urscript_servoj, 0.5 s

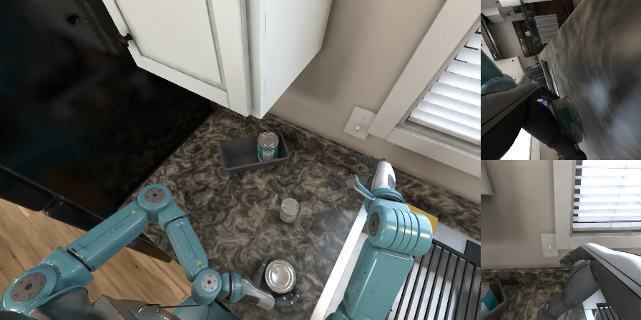R joints 80 15 -16 77 34 -86 54, 705 -175 248, 28 61 -74, 93 -36 5, 94, tips 15 -8 124, 21 100 126, 4 102 125. L joints 81 8 -98 118 6 -62 6, 422 -152 22, 84 -18 -51, 21 98 0, 96, tips 15 12 123, 22 -106 124, 5 -106 125. Torso joints 256. Camera 345 -144 755, 39 37 -84, 58 -81 -8
servoj([1.3981, 0.2703, -0.2790, 1.3522, 0.5982, -1.5035, 0.9379]) # right
rq_move(6) # right
set_thumb([0.015, -0.008, 0.124]) # right
set_index([0.021, 0.100, 0.126]) # right
set_middle([0.004, 0.102, 0.125]) # right
servoj([1.4138, 0.1333, -1.7046, 2.0647, 0.1069, -1.0736, 0.0991]) # left
rq_move(0) # left
set_thumb([0.015, 0.012, 0.123]) # left
set_index([0.022, -0.106, 0.124]) # left
set_middle([0.005, -0.106, 0.125]) # left
set_torso([0.256])

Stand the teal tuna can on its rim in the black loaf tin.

set_index([0.021, 0.102, 0.126]) # right
set_middle([0.004, 0.101, 0.125]) # right
rq_move(47) # left
set_thumb([0.015, 0.001, 0.124]) # left
set_index([0.021, -0.095, 0.125]) # left
set_middle([0.005, -0.095, 0.125]) # left
